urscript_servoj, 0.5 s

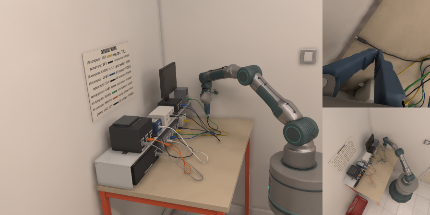R joints 30 48 57 0 74 -61, 643 -348 881, 0 0 -100, -52 86 0, 2. Torso joints 32. Base. Camera -45 1535 1594, 46 -83 -31, -88 -46 -8
servoj([0.5156, 0.8451, 1.0035, -0.0008, 1.2901, -1.0569])
rq_move(249)
set_torso([0.032])
set_base([0.000, 0.000, 0.0000])

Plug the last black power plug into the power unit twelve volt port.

servoj([0.5146, 0.8720, 1.0369, -0.0006, 1.2314, -1.0559])
rq_move(255)
set_base([0.000, 0.000, -0.0001])
